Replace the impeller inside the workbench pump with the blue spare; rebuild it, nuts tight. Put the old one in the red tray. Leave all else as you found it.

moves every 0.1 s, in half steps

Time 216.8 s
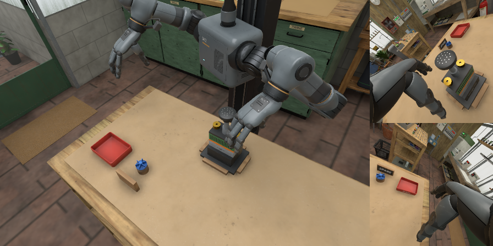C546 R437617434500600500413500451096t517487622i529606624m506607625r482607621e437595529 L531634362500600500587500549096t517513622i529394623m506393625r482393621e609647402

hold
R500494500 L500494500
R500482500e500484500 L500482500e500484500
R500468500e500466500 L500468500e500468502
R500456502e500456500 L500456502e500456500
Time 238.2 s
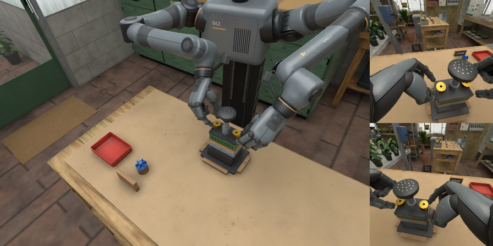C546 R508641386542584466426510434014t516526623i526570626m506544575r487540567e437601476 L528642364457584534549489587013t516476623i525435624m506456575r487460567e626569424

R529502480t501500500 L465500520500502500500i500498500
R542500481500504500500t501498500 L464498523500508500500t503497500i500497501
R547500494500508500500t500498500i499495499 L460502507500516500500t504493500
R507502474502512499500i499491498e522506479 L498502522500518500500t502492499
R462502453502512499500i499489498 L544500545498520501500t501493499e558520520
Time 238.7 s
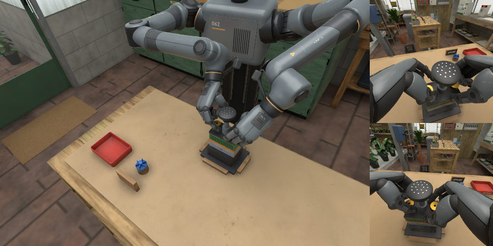C546 R512642379540584463421511439014t517525624i525567625m506544575r487540567e444601468 L524642371462584539559489580014t518475624i525432625m506456575r487460567e622569422

R457498485500512500500i500497499 L546496518498520501500t500497500e540520510
R473498530498514501500i500501500 L527496476500520500500t499501500e499518486
R464500527498514501500i500502501 L532502468502520499500
R459502510500514500500t499505499 L534504478502522499500t499502500i499507499
R504502526500514500500t501506499 L493502471502522499500i499508498
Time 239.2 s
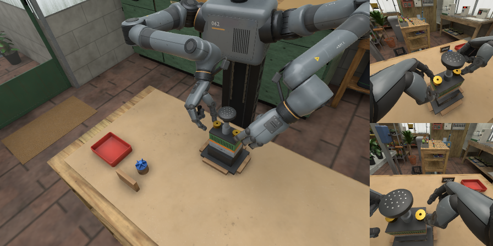C546 R503642382535584458414510450016t515523624i525568625m506544575r487540567e440600472 L532642367470584545573490568016t517475623i526428626m506456575r487460567e627574421

R552500544500512500500 L447500465500520500500i499509498
R546500514 L453500495500512500500i500503499
R518500474t501499501 L484502530i500499500
R505500470 L501500534i500498501
R497500486500500500500t500499500 L508498520t505495500
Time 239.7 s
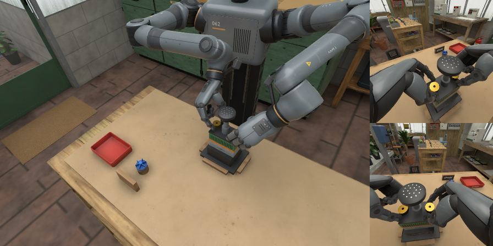C546 R511642382533584457412510453015t517525624i525569625m506544575r487540567e445599467 L526642368473584548578490562016t516477624i525433625m506456575r487460567e619574417

R492500497i500498499 Lt504495500
R494500500 L501500502t501499500
hold
Ri500501500 Lt499501500
R502500499
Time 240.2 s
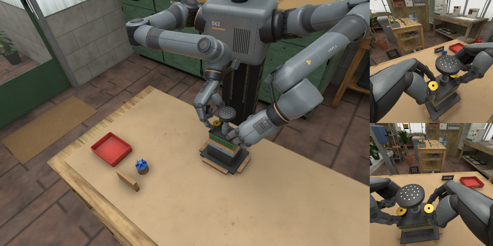C546 R509642382533584457412510453014t517525623i525568625m506544575r487540567e445600467 L526642369473584548578490562014t517475624i525432625m506456575r487460567e620574418

hold
L502500499
hold
L503500501
hold
hold
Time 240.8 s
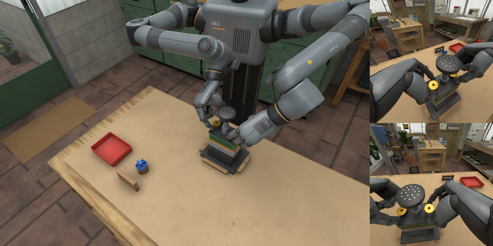C546 R510642382533584457412510453014t517525623i525568625m506544575r487540567e445600467 L527642369473584548578490562014t517475624i525432625m506456575r487460567e620574418

hold
R501500502t500504500i500496500 L500500500t500495500i500506500
R501500504 L502500499
Rt500504500i500496500 Lt500495500i500503500
R501500502500498500500t500500499i500499500 L502500499500498500500t500497499i500505498
R500500500500490500500t500505498i499494498m500500499r500500499 L503498501500490500500t500491497i499512496m500500498r500500498
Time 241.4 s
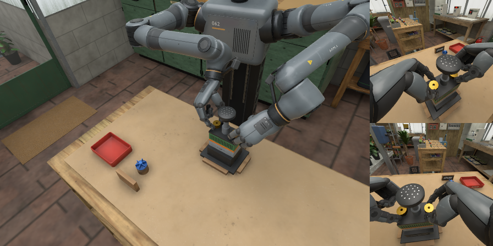C546 R510642382533584457412510453011t517528623i525566625m506544575r487540567e445600467 L527642368473584547577490562010t517472624i525435625m506456575r487460567e620574418

R498500501500482500500t501511497i499488496m500500497r500500497 L503498501500482500500t501484495i498518494m500500497r500500497
R498498501500480500500t502515496i499485495 L504498500500480500500t501482495i498520493m500500497r500500497
R500498500500482500500t502515496i499485495m500500497r500500497 L504498500498482501500t502483495m500500497r500500497
R500498500500488500500t502515496i499484495m500500497r500500497 L504498500t503483495m500500497r500500497
Rm500500497r500500497 L504496499500496500500m500500497r500500497
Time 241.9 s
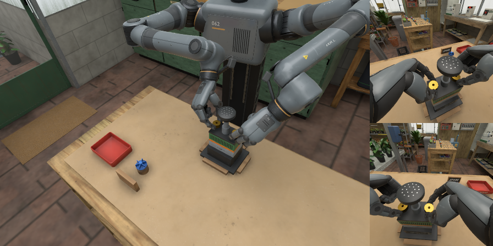C546 R509642382539584462421510440008t516530623i525564624m506544571r487540563e441600471 L527642369466584543567490573007t515470623i525436625m506456570r487460562e624572421

R501496502m500500497r500500497 L504496499t504484495m500500497r500500497
Rt502512497i499487496m500500497r500500497 L502494499
R501494502t502507499i500492498m500500497 L502492499m500500497r500499497
R501492502t502509498i499490497m500500497r500501498 L504490499
Rt502506499i500494498m500500497r500501498 Lt505484495m500500497
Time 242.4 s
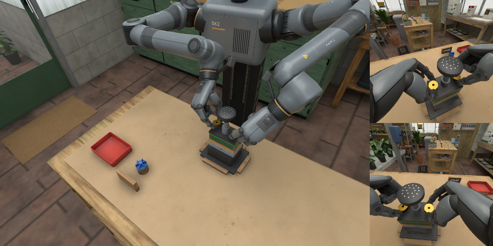C546 R509641382540584462421510440009t516529623i525564625m506544566r487541558e441600471 L527641369466584543567489574007t515470623i525436625m506456566r487459558e624572421

Rm500501498 L502490499m500499498r500499499
Rm500501498r500501499
hold
L500498500
R501496502 L500494500
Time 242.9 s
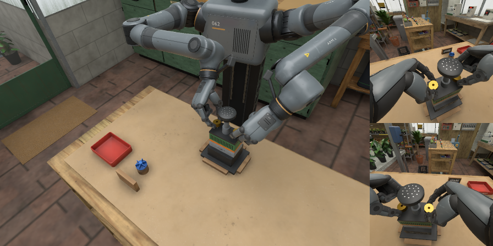C546 R509641382540584462421510440010t517529623i525565624m506545563r487542557e441600471 L527640369466584543567490574008t516470623i525437625m506455564r487458557e624571422

R501490502 L498490501
R500486500 L499488503
R496486501 L503486501
R484488515500498500500 L517490489500494500500
R470494527500494500500 L534494478500486500500
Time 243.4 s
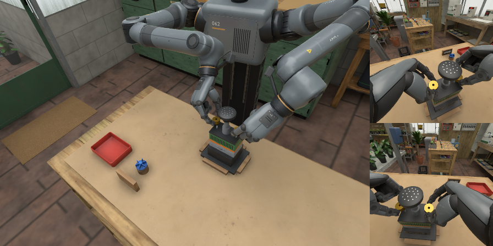C546 R508638383540584463421510439010t517529623i525565624m506545563r487542557e440599472 L529638367465584542566490575008t516470623i525437625m506455564r487458557e625571423

R452500543500492500500 L556500467500478500500
R442510553500490500500 L569510457500474500500
R445534550500492500500t501507498i499493498r500501500 L564536462500478500500
R454562542500494500500i500494499 L552562469500484500500
R468580528t501508498i499492498 L538582476t506483495r500499500
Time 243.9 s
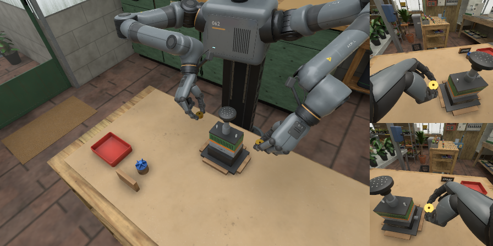C546 R495645396542584465426510434009t517529623i525565625m506545563r486543557e428602489 L544645358458584535550489586008t516470623i525437625m506455564r487458557e633575425

R480588519t501506498i499494498 L526590483
R486586514t501508498i499492498 L517588489
R488582513t502506498i500494498 L514584492
R494570511 L510570494
R498556505 L506556498
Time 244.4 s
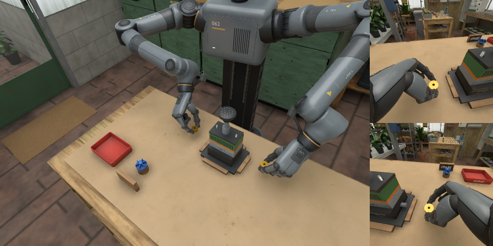C546 R491668400543584466426510433010t517529623i525565624m506545563r486543557e426611494 L549668355457584535549489586008t517470623i525436625m506455564r486457557e628580419

R498542501 L502540499
R498530501 L499528498e467490487
R500516500 L500516500
R500504500
L501502502499500498500
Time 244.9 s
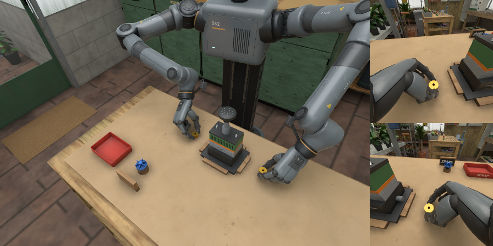C546 R491675400542584466426510433010t517529623i525565624m506545563r486543557e426615494 L549674354457584534549490587008t518470623i525436625m506455564r486457557e622579416

hold
hold
Rt501505499i500496499 Lt503487497i499515495
R500498500t500502500i500499500 L501500502t501496499i500505499
Rt500499500i500501500 Lt500501500i500499500
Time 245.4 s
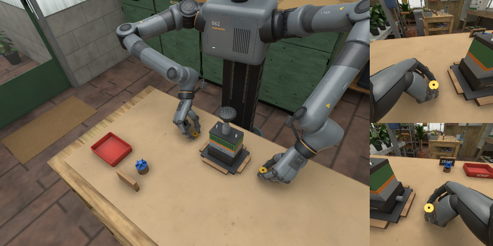C546 R491675400542584466426510433010t517529623i525565624m506545563r486543557e426615494 L549674354458584534549490587009t518471623i525436625m506455564r486457557e622579416

R500496500t500499500i500501500 L501498502t500501500i500499500
R500484500t500498500i500502500 L500486500t500501500i500498500
R500472500t500497500i500502500 L498472501t500502500i500498500e514494509
R503468497t500494500i500506500m500500502r500499501 L494466502501500502500t500505500i500494500m500500502r500501501e520496512
R509468494499498498500t500488500i501511500m500500506r500499505 L491468506t500511500i501490500m500501505r500501505e517498510
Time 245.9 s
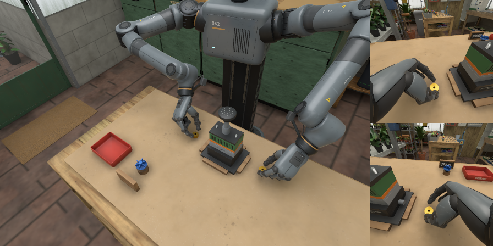C546 R491670400542584466426510434016t517524623i526569625m506545563r486543557e426612494 L549670355458584534549489587015t517475624i525432625m506455564r486457557e625578418

R514472486497498499500t500484500i501516500r500497506 L484470509500500504500t500515500i502486500m500500506r500501505e510496509
R516476481495500498500t500484500i501515500m500500506r500498506 L478476511500500506500t500517500i502484500m500500506r500501505
R517480478495498498500m500500505r500499505 L475480512502502506500m500500505r500501505
R519482477495498498500m500499505 L474482515502502506500m500501504r500501504
R522484479495498498500 L472482516500502506500r500501503
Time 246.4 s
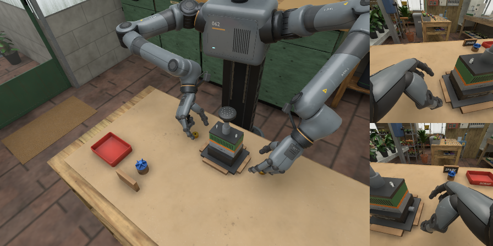C546 R495663395545582463427509432044t516506623i527587625m506544573r487540566e428611490 L543663358454581535550491586043t517494624i527413625m506456573r487459565e626577420

R521484477495500498500r500500501 L472484517500502506500
R521486477495500498500m500500501 L472488517m500500501
R523490478495498498500 L472490517501500504500
R525492477 L471492520e497498499
R525494477497500499500 L472496522501500502500
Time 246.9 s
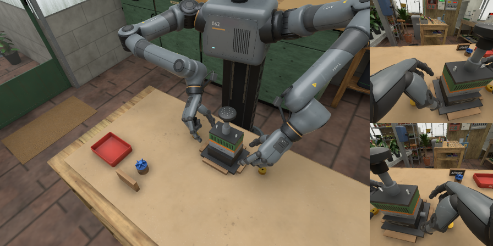C546 R501660389546579461428508431045t516505623i527588625m506544575r487540566e431612483 L536660362451579536551492586044t517495624i527413625m506457575r487460566e625575420

R525500477 L474500521
R528502478 L474502521
R527502481 L472502522e490496497
R521502483 L477502518e492498497
R513502490 L487502511e495498498
